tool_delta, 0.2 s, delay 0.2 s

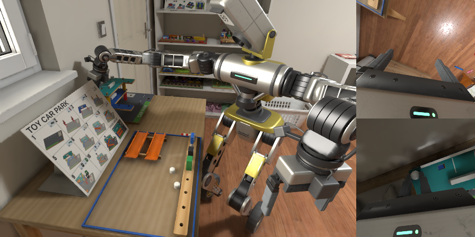R -419 440 1004, -37 92 10, 27 0 96, 20. L 245 372 278, -1 100 0, 99 0 11, 110. Base. Camera 613, 1 51 86, 100 -2 0

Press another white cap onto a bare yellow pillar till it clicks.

R494502517500500500480 L500499500 B500500500
